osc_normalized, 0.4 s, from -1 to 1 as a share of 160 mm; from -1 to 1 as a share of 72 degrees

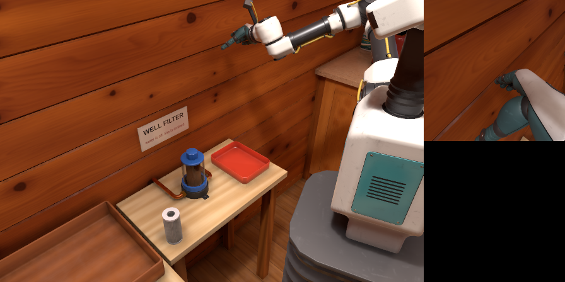R 566 -496 537, 84 5 -54, 8 -100 4, 96, tips 15 -12 123, 21 106 124, 4 106 125, -13 107 122, -28 104 102. Base. Camera 65 623 956, 38 -72 -58, -89 -45 -4

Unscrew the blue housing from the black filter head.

[-0.006, -0.001, 0.005, 0.000, 0.000, 0.000, -1.00, 0.000, 0.000, 0.000, 0.000, 0.000, 0.000, 0.000, 0.000, 0.000, 0.000, 0.000, 0.000, 0.000, 0.000, 0.000, 0.142, 0.069, 0.021]
